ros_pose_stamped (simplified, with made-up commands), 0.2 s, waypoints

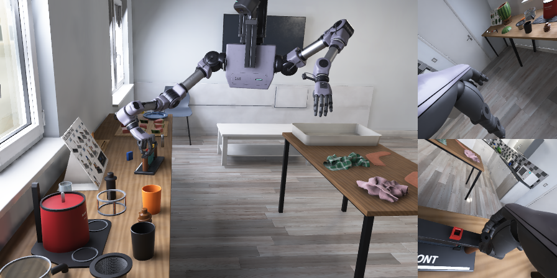R 484 -506 122, 0 2 -100, 27 96 2, 18, tips 15 29 124, 22 63 126, 5 61 125, -12 43 56, -28 40 51. L 517 347 406, 0 0 -100, -100 0 0, 96, tips 15 12 123, 26 -105 124, 5 -106 125, -16 -106 122, -40 -102 103. Base. Camera 2255 115 743, -95 -15 -28, -16 99 3
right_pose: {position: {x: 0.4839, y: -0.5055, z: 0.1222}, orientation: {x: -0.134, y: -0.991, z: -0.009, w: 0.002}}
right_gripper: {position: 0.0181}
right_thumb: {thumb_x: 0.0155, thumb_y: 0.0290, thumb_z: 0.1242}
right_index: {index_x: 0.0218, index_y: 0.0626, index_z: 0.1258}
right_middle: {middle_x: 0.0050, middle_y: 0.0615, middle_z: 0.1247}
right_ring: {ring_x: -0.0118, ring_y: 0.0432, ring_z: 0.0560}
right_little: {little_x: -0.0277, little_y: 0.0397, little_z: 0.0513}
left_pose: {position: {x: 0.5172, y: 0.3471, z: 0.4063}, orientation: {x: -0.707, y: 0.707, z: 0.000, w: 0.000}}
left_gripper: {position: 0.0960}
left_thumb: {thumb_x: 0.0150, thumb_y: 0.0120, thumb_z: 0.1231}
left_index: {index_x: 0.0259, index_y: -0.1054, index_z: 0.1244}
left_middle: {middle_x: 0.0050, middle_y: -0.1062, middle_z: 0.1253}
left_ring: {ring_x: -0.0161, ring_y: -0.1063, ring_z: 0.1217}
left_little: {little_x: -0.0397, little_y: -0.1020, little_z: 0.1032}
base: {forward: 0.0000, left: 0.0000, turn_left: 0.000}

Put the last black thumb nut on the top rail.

right_pose: {position: {x: 0.4840, y: -0.5068, z: 0.1201}, orientation: {x: -0.355, y: -0.935, z: -0.008, w: -0.002}}
right_gripper: {position: 0.0030}
right_thumb: {thumb_x: 0.0173, thumb_y: 0.0464, thumb_z: 0.1192}
right_index: {index_x: 0.0208, index_y: 0.0478, index_z: 0.1208}
right_middle: {middle_x: 0.0050, middle_y: 0.0549, middle_z: 0.1221}
right_ring: {ring_x: -0.0117, ring_y: 0.0433, ring_z: 0.0560}
right_little: {little_x: -0.0273, little_y: 0.0394, little_z: 0.0514}
left_pose: {position: {x: 0.5170, y: 0.3470, z: 0.4062}, orientation: {x: -0.707, y: 0.707, z: 0.000, w: 0.000}}
base: {forward: -0.0002, left: -0.0001, turn_left: 0.000}
